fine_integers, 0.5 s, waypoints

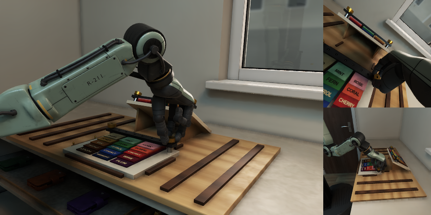R 468 -345 70, 1 0 -100, 94 -33 0, 14, tips 18 40 147, 31 70 149, 7 75 150, -13 51 67. Camera -167 -533 277, 93 31 -20, 32 -95 3
46824,-34521,6983,-25600,-18196,-108,1371,1809,3975,14723,3142,7004,14860,655,7510,14951,-1339,5133,6742

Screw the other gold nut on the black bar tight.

46864,-34612,7019,-26879,-16355,-23,4,2742,6977,13484,2846,5839,14400,655,5647,14059,-1336,5094,6761
